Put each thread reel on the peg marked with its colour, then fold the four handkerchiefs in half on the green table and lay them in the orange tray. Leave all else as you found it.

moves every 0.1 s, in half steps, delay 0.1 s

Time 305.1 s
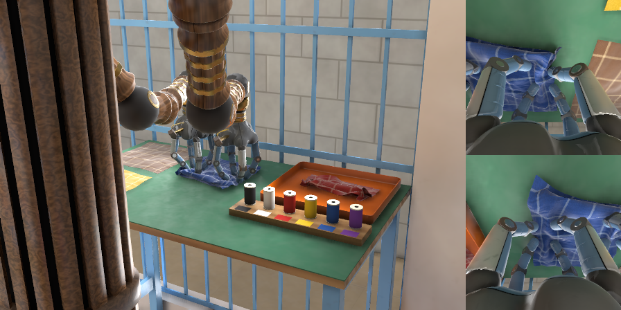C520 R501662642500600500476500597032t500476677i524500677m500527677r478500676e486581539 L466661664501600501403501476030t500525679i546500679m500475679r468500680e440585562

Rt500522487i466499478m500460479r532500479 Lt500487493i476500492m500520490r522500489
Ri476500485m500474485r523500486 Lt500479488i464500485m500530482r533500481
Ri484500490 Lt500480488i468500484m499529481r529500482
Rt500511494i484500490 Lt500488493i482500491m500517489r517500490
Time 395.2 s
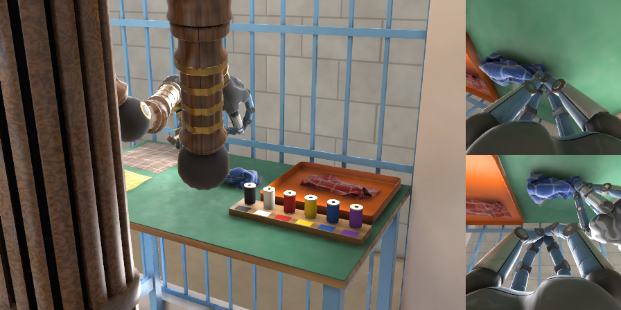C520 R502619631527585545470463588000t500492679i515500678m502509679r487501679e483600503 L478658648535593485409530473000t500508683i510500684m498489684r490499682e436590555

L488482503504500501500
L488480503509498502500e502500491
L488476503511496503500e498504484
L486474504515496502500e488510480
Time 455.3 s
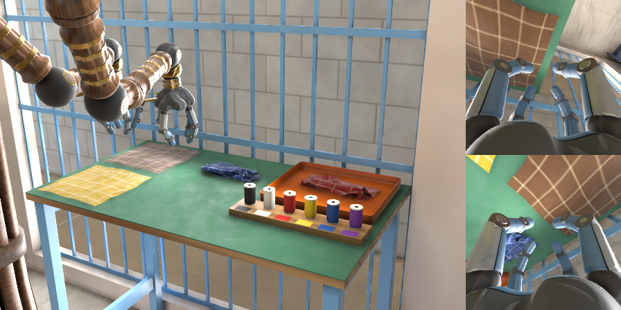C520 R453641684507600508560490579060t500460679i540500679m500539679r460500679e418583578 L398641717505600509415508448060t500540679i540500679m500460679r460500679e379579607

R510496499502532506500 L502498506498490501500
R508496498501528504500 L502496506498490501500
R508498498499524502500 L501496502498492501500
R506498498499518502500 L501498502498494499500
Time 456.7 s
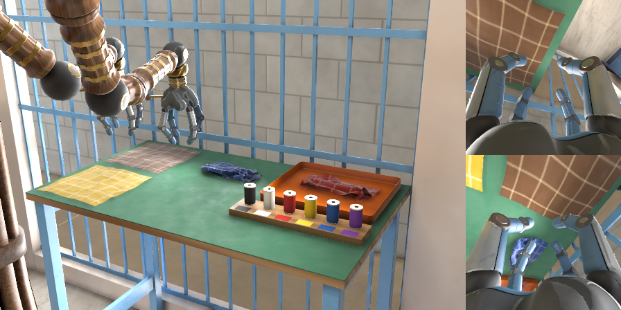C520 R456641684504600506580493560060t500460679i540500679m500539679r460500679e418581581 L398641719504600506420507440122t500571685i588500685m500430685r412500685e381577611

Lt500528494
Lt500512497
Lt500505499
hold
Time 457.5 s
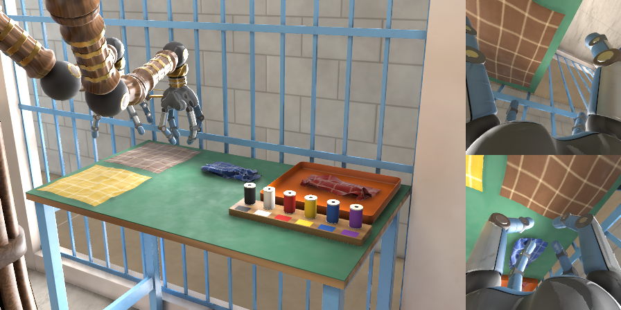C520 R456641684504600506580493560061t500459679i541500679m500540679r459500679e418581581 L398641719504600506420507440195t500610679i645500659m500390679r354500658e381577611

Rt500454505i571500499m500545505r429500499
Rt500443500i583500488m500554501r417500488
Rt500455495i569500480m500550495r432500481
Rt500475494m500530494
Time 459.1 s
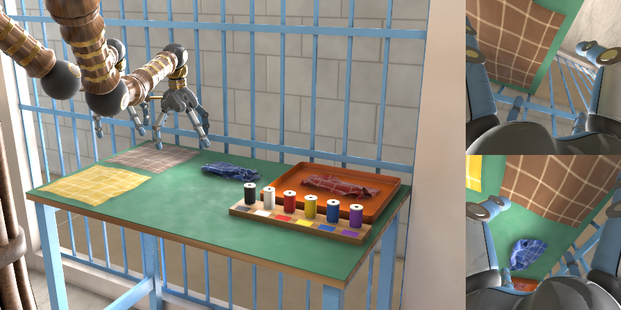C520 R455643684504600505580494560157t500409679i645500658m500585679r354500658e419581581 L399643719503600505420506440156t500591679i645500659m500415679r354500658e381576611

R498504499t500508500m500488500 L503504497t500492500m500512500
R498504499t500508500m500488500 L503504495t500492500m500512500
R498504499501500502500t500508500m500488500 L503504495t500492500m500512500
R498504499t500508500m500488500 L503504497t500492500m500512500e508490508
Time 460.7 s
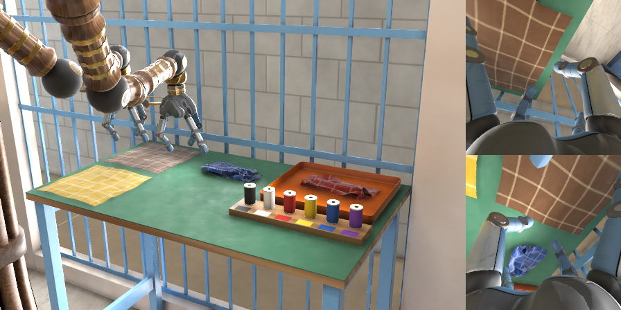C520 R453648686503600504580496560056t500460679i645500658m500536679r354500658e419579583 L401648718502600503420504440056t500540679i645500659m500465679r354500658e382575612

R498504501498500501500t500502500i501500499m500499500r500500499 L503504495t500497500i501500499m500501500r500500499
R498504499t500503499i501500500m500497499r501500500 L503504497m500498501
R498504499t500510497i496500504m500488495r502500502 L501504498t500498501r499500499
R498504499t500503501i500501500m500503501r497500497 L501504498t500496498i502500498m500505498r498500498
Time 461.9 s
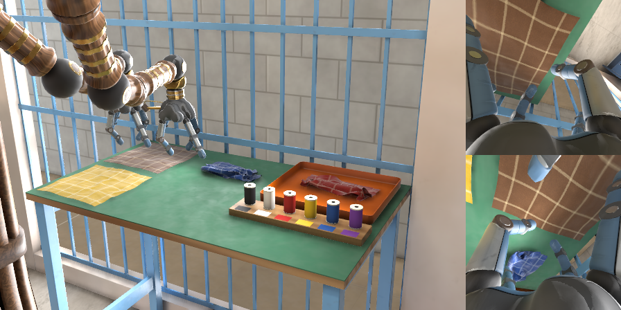C520 R452653687501600503580497560049t500466679i643500660m500535678r357500660e419577585 L403653717502600502420503440050t500535679i642500661m500465679r355500659e381575613

R498506499 L503504495
R498504499 L501504498i503500497
R498504499r497500497 L501504498
R496504499 L503504497501500502500
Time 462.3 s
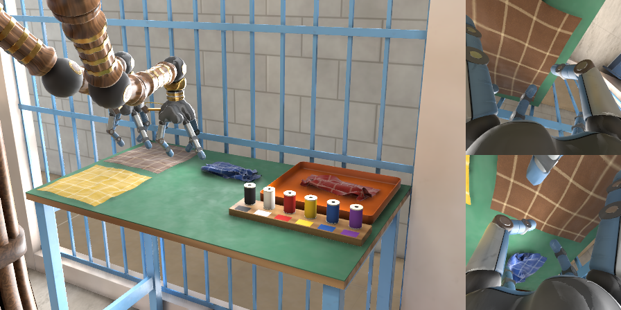C520 R451654687501600501580498560049t500466679i643500660m500535679r357500661e420577586 L404654717501600501420502440050t500535679i641500662m500465679r355500659e381575613

R496504499 L503504495i503500497
R498504501r497500497 L503504495
R498504501 L503504497i503500497
R498504499499500502500 L501504498i503500497
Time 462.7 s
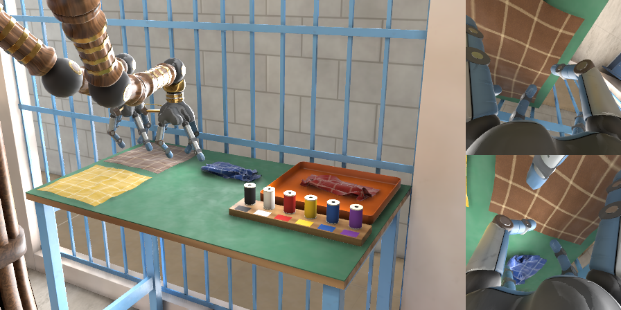C520 R451656688501600501580498560049t500466679i643500660m500535679r358500662e420576586 L405656717501600501420501440050t500535679i640500663m500465679r355500659e381575614

R498504499r497500497 L501504498498500501500i506500495
R498504501 L503504497
R498504499r497500497 L503504497i505500496
R497504497r497500497 L503504497i503500497
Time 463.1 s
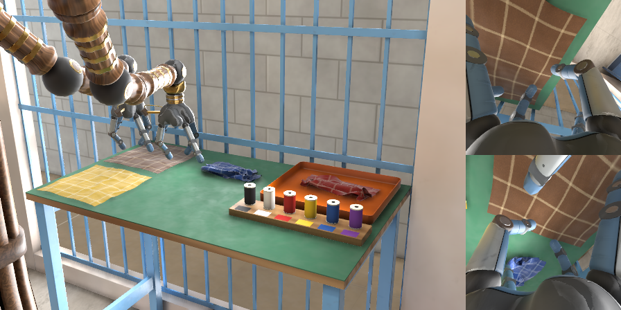C520 R450657688500600501580500560049t500466679i643500660m500535679r360500663e420575588 L405657717500600500420500440050t500535679i645500659m500465679r355500659e381575615

R498504499r497500497 L503504495
R498504499r493500494 L503504495
R498504499 L503504497
R498504499r492500493 L501502498
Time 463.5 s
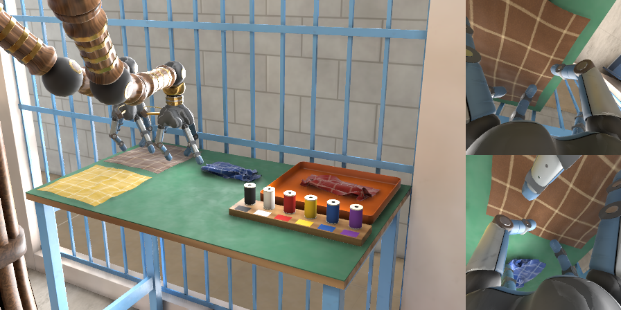C520 R450658689500600501580500560049t500466679i643500660m500535679r357500660e420575588 L406659716500600500420501440050t500535679i646500658m500465679r355500659e381575615

R500502500498500501500r497500497 L501500498
R499500498 L501500496
hold
hold
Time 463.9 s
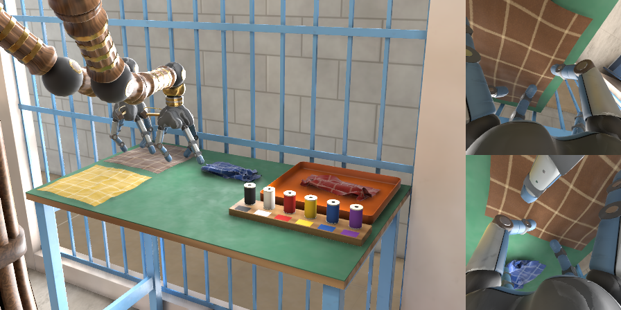C520 R449659689500600500580500560049t500466679i643500660m500535679r354500657e421574589 L406659716500600500420501440050t500535679i646500657m500465679r355500659e381575615

L499498498
hold
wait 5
R499500498 L499500498
R499504498 L499502498
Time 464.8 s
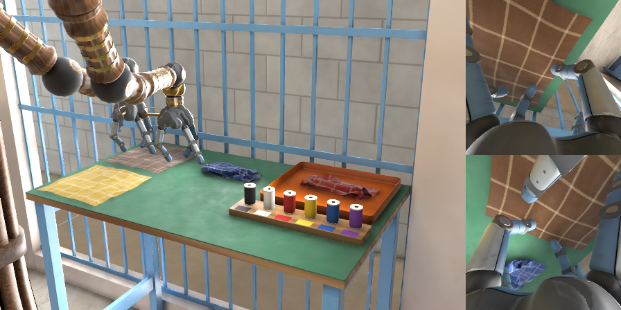C520 R449659689500600500580500560049t500466679i643500660m500535679r354500657e421574589 L406659716500600500420501440050t500535679i646500657m500465679r355500659e381575615

R499508496 L499506498
R499508496 L499508498
R501506498 L499506496
R501504498 L499504496
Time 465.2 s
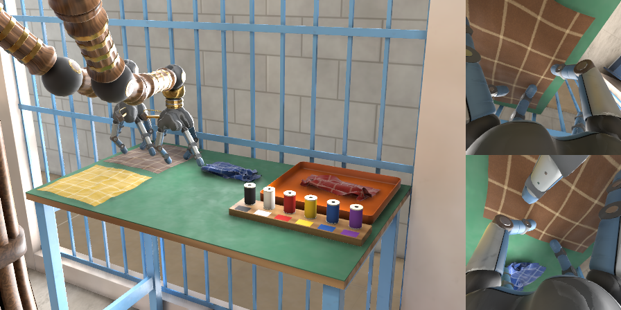C520 R449661689500600499580500560050t500465679i643500660m500534678r354500657e421574589 L406661716500600500420501440050t500535679i646500657m500465679r355500659e380575615

hold
Rm500501501 L499500498498500501500
hold
hold
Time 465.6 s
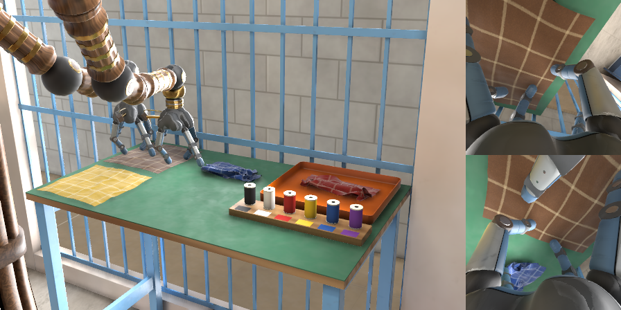C520 R449661689500600500580500560049t500465679i643500660m500534678r354500657e421573589 L406661716500600500420500440049t500534679i646500657m500465679r355500659e380574616

Rt500503500i503500497m500499501 Lt500498500m500503500
Rt500505500m500496501 Lt500495500m500505500
hold
Rt500505500m500495500 Lt500495500m500506500
Rt500505500m500494500 Lt500495500m500506499
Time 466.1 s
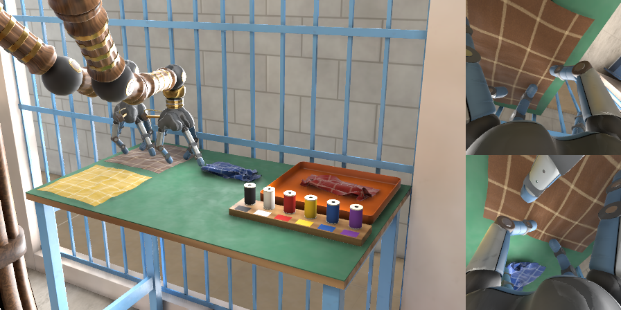C520 R450661689500600500580500560042t500469679i642500661m500531679r354500657e421574589 L406661716500600500420500440043t500530679i646500657m500468679r355500659e380574616

Rt500505500m500499500 Lt500495500m500501499
Rt500506499 Lt500495500
Rt500506500m500500499 Lt500495500
Rt500505500 Lt500495500
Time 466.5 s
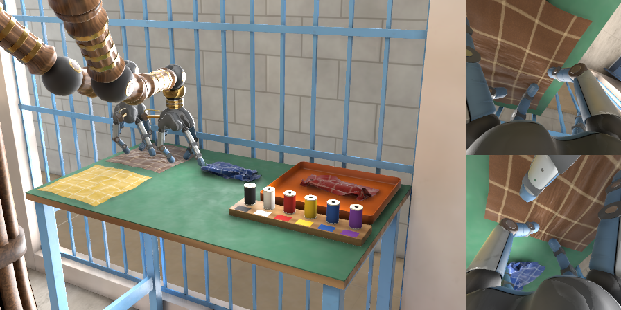C520 R450661689501600500580499560036t500476679i642500661m500531679r354500657e421574589 L406661716500600499420500440035t500524679i646500657m500470679r355500659e380574616

Rt500505500 Lt500499499m500501500r499500499
Rt500504498i503500497m500492497r501500501 Lt500490495i496500503m500515494r501500500
Rt500513492i500500499m500478490r506500505 Lt500497500i501500500m500501501r498500498
Rt500521487i497500503m500467482r507500506 Lt500498501i501500499m500502501r497500497
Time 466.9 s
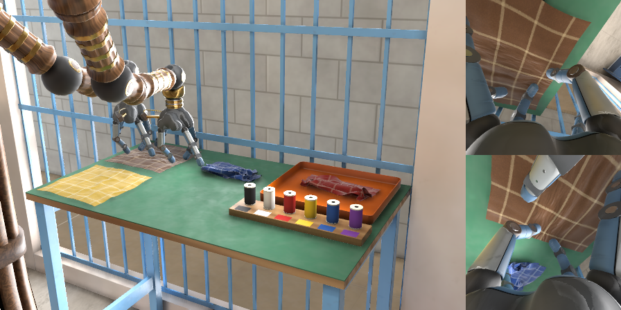C520 R449661689500600500580500560027t500481678i642500661m500528678r354500658e421574589 L406662716500600499420500440022t500518677i644500659m500476676r358500661e380574616

Rt500519487i494500505m500472482r508500506 Lt500499502m500499503
Rt500511493i494500505m500484490r508500506 Lt500497501m500503501
Rt500490509i508500493m500514511r493500495 Lt500496500m500504500
Rt500491509m500513511 Lt500495500m500506500
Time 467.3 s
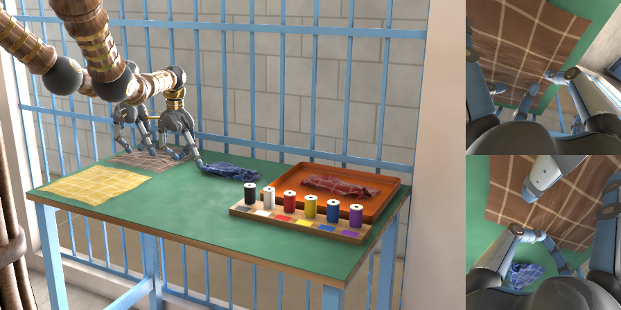C520 R449662689500600500580500560000t500493673i636500666m500509670r362500664e421574589 L406661716500600500420500440019t500515679i646500658m500476679r358500661e380574616

R499498498t500496506m500510509 Lt500495500m500506500
Rt500504503m500501503 Lt500496500m500506499
Rt500505502m500498502 Lt500495500m500502499
R499500498t500505501m500497501 L499498498500500500500t500495500
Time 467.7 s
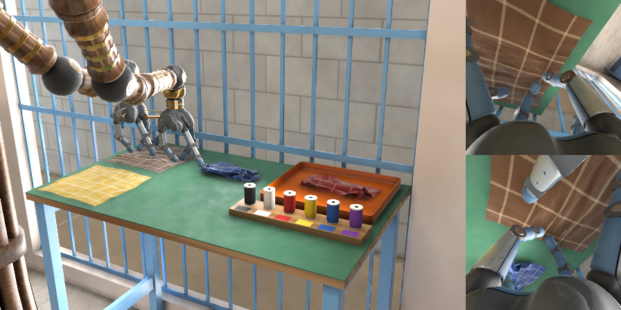C520 R449661689500600500580500560007t500492679i646500658m500518679r355500658e421574589 L406661716500600500420500440010t500510679i646500658m500480679r358500661e380574616

Rt500499500m500495500 Lt500495500
Rm500494499 Lt500494501
Rm501496499 Lt500491497i499500501m500510495r497500497
R498502494t500512494i498500502m501486491r501500501 Lt500484488i494500505m500524486r501500500
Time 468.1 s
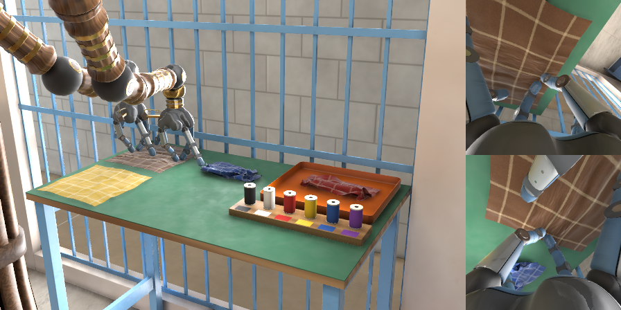C520 R450661689500600500580500560003t500492679i646500658m499514679r355500658e421573589 L406661716500600500420500440004t500504681i646500658m500480679r358500661e380574616

Rt500522487i494500505m501475482r505500504 Lt500478481i492500506m500534477r504500504
Rt500525483i493500506m500469476r508500507 Lt500504501i499500501m500496502r502500501
R499498498i492500506m500470477r508500507 Lt500501503i505500496m500499503r492500493
R498494499i492500506r508500506 L503494497t500502503
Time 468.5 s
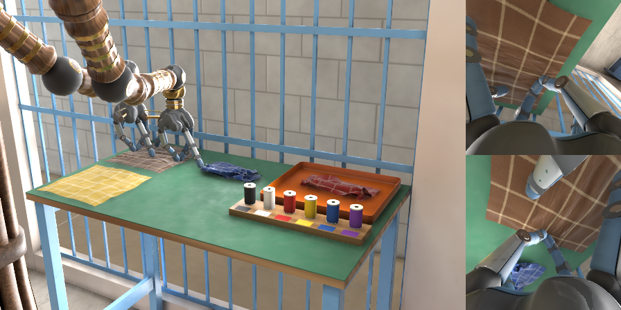C520 R449661689500600500580500560000t500497677i640500663m500510676r361500663e421574589 L406661716500600500420500440000t500502678i641500661m500486677r362500664e380574616

R496492501i492500506r508500506 L505492495t500503500m500502501
R495492504i492500505 L507490494t500499500m500505500
R495490504t500521485i494500504m500472478 L507490494t500501501m500502500
R494490502t500504494i501500499m500488489r495500497 L507492494t500512499m500496500
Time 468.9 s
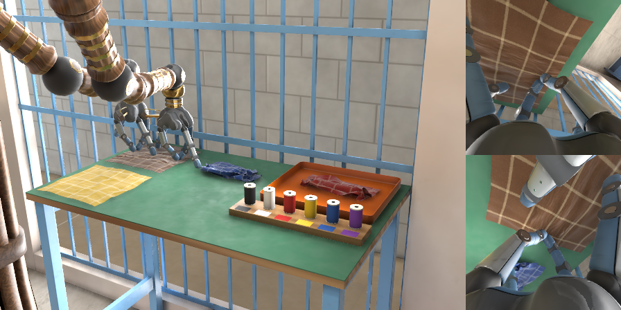C520 R449660690500600500580500560000t500497677i630500670m500510676r370500670e421573590 L408660716500600500420500440000t500504681i645500658m500487679r354500658e381574615

R496492499t500475501i512500492m500519500r490500493 L505494495t500516497m500490499
R498496499t500455504i515500489m500532503r492500494 Lt500522499m500485500
Rt500464503i512500490m500539505r494500495 Lt500520501m500482501
Rt500477500m500526503r492500493 L499498498t500520500m500481500
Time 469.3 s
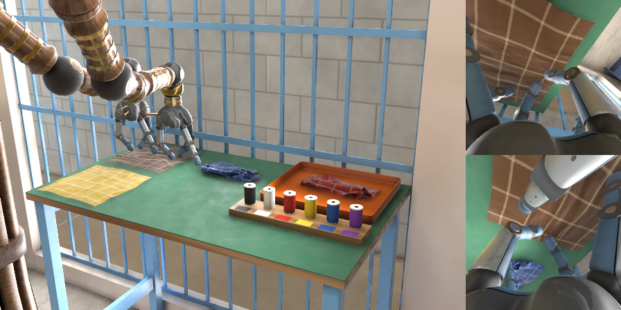C520 R448659690500600500580500560047t500465680i642500662m500531677r362500665e421573590 L408659716500600500420500440028t500524679i645500658m500476678r354500658e381574615

Rt500491499i504500496r492500493 Lt500519499m500481500
Rt500495500r494500495 Lt500516499m500484500
Rt500499500m500501500
Lt500504500
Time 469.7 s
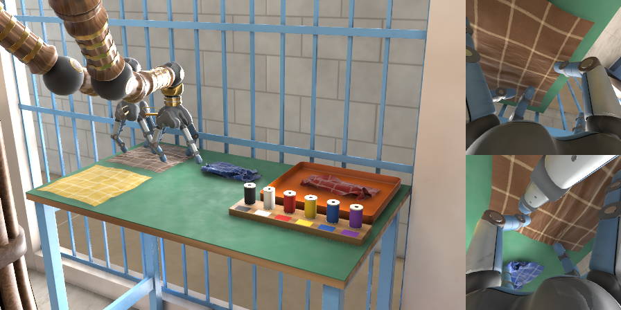C520 R448659691500600500580500560079t500451679i642500661m500549679r354500657e421573590 L408659716500600500420500440073t500547679i645500658m500455679r354500658e381574615

hold
hold
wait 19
R499500496 L499500498
R499502496 L499502498
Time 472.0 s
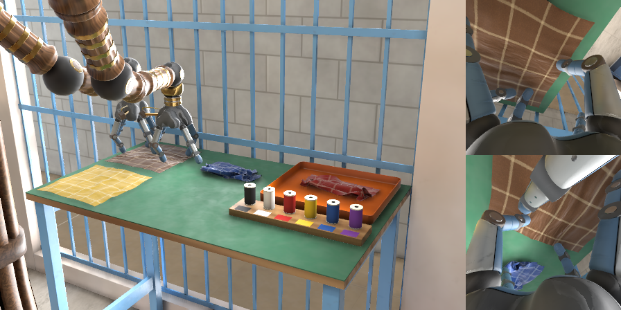C520 R448659690500600500580500560079t500451679i642500661m500549679r354500657e421573590 L408659716500600500420500440078t500549679i645500658m500452679r354500658e381574615

R499504498 L499504498
R499506498 L499506496
R499506498 L499506496
R501506498 L499506498
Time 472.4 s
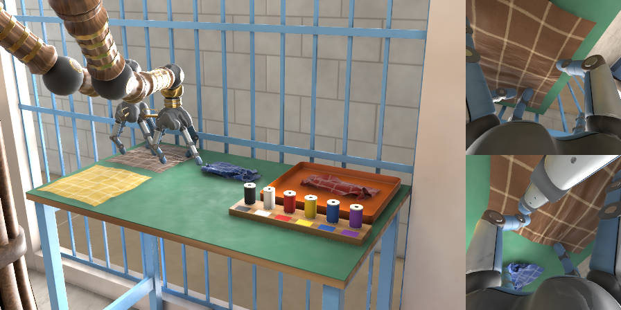C520 R448661691500600500580500560078t500451679i642500661m500549678r354500657e421572591 L408661715500600500420500440078t500549679i645500658m500452679r354500658e381574615

R501504496 L499504498
R499506496 L499502498
Rm501500501
Rt500502500i503500497m501497500r501500501
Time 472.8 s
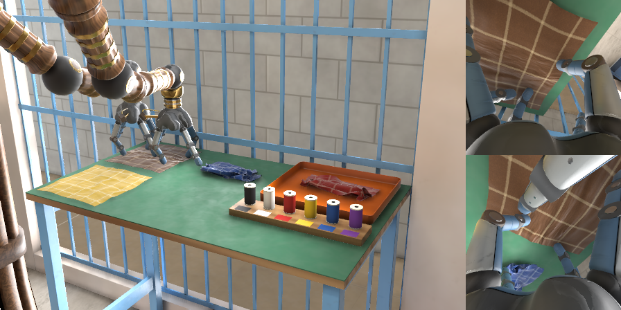C520 R448661691500600500580500560078t500451679i642500661m500548678r354500658e421572591 L408661716500600500420500440077t500549679i645500658m500452679r354500658e381574616

Rt500506499i500500499m501493499r504500503
Rt500508498i496500503m500489498r508500507
Rt500511497i495500504m500486496r508500506 L499502498502500499500t500497500m500503500
Rt500518494i497500502m500476491r508500506 Lt500492500m500508500
Rt500523491i498500501m500470486r508500506 Lt500489500m500511500
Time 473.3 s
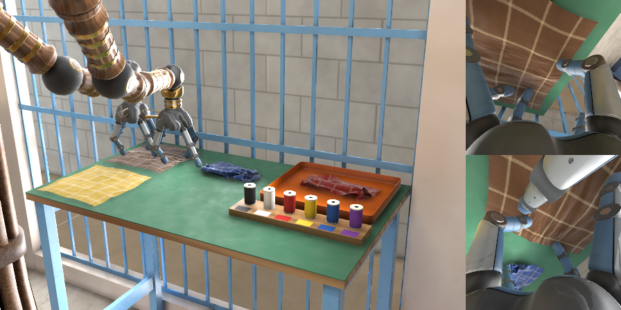C520 R448662691500600500580501560060t500458677i634500668m500538675r362500665e421572591 L408661716500600500420500440076t500549679i645500658m500453679r354500658e381574616

Rt500519492i498500501m500476489r508500505 Lt500499500m500508500
Rt500512496m500485494r508500505 Lt500488496i497500503m500514495r502500502
Rt500486510i518500486m500520514r486500489 Lt500478491i492500506m500526488r506500505
Rt500487508i519500486m500516512r485500489 Lt500471488m500532483r508500506
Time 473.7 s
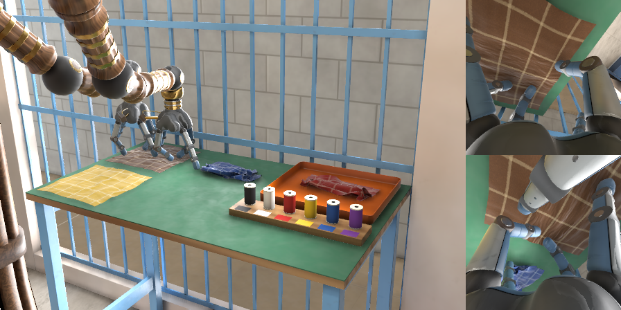C520 R448662691500600500580500560017t500478672i629500671m500515668r368500668e421572591 L408662716500600500420500440042t500534675i642500661m500473674r356500660e381574616

Rt500487507i511500491m500520511r486500489 Lt500481492i492500506m500523488r508500506
Rt500492504i505500495 Lt500512508i508500494m500481511r494500495
R498500494t500493503i504500496m500509503 Lt500517511i508500494
Rt500493501i505500496m500508503 Li507500494
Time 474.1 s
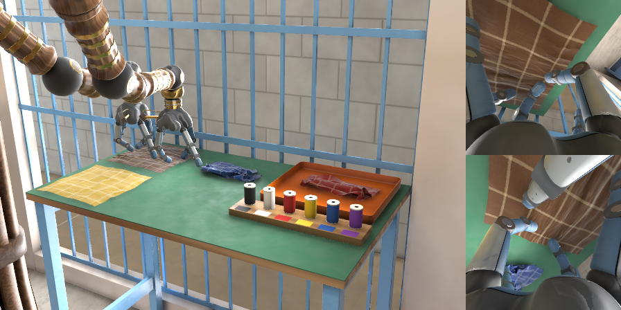C520 R448661691500600500580500560043t500469678i643500660m500531678r354500658e421572591 L408662716500600501420501440036t500530677i644500660m500474676r356500659e381575615

Rt500495499 Lt500506503
Rt500496500m500507503 Lt500506503
R499498498m500508503 L499500498t500505500
Rt500501502 Lt500505499
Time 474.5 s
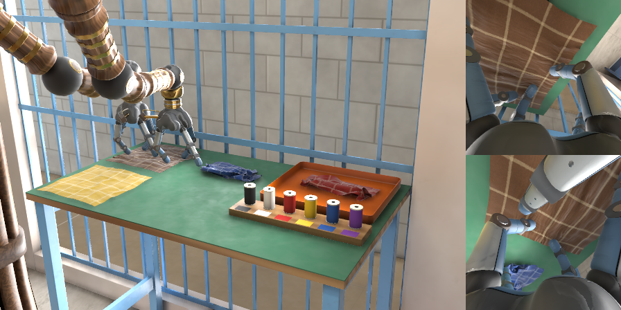C520 R448661691500600500580500560049t500464677i646500657m500532678r354500658e421572591 L409661716500600501420501440047t500532679i646500658m500466679r354500658e381574615

Rm501508503
hold
Lt500499501
L499498498
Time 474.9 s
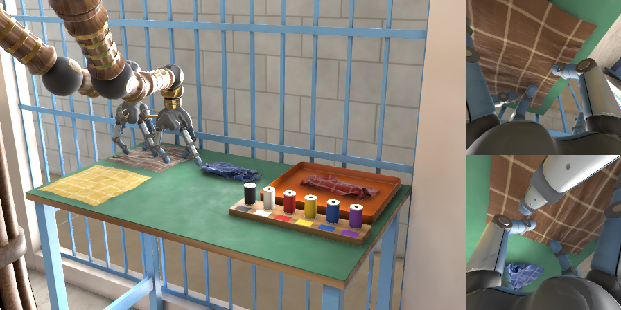C520 R448661691500600500580500560051t500465679i646500657m500535679r354500658e421572591 L408661716501600501420501440050t500535678i646500658m500465679r354500658e381574615

R501500498 L499496496
R503496497m501507502 L499494496t500502501m500498500
R503494497t500499500 L499490496
R501492496t500496500m500509500 L499488496t500504500m500496500
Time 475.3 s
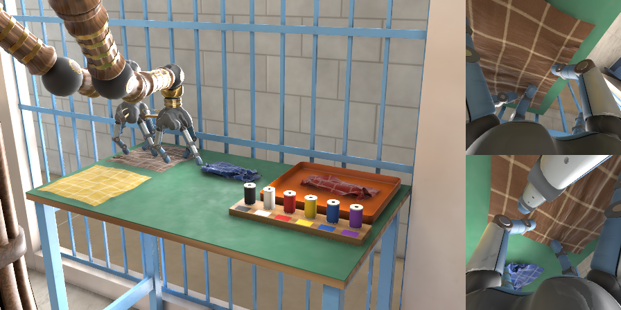C520 R448661691500600500580500560056t500464679i646500657m501540681r354500658e421572591 L408660716500600501420501440054t500537679i646500658m500464679r354500658e381575615

R501492496t500490500m500513499 L499490496498500501500t500509500m500491500
R501492498502500499500t500486500m500512499 Lt500513500m500486500
Rt500484500m499512499 L499496498t500516500m500483500
Rt500483500m499512499 Lt500517500m500482500
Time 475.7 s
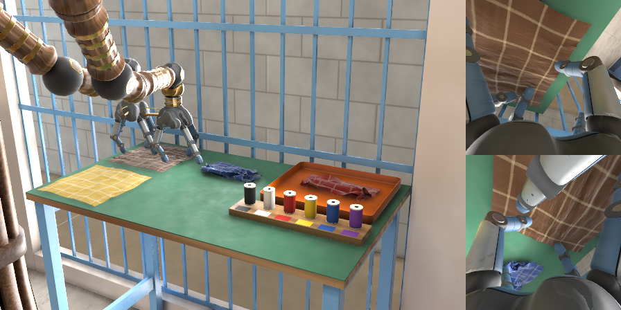C520 R448660691500600500580500560088t500447679i646500657m500555679r354500658e421573590 L408659715500600500420500440085t500553679i646500658m500448679r354500658e381574615

Rt500485500m500512499 Lt500514500m500485500
Rt500491500m500508500 Lt500509500m500490500
hold
R499498496
